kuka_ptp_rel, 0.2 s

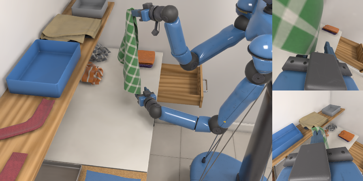R joints -36 64 96 -69 -101 20, 641 -63 1402, 75 -59 -30, -62 -79 0, 2. L joints -12 12 82 77 -51 -78, 603 -73 920, 46 -88 -13, -89 -46 0, 52. Torso joints 646. Base. Camera 459 1408 2083, 9 -78 -62, -99 -13 2

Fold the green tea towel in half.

R: GRIP(0.0)
